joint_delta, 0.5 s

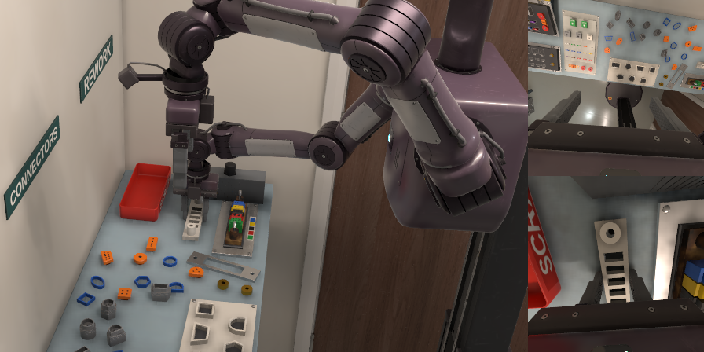R joints 24 18 21 50 -30 -77 -85, 525 -452 17, 0 0 -100, -100 4 0, 40. L joints 147 19 -133 88 -75 53 145, 508 153 522, 0 0 -100, 0 -100 0, 110. Torso joints 928. Base. Camera 418 1233 1138, -3 -86 -51, -100 0 7

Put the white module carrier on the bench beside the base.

R502501500496500500499513 B500500500
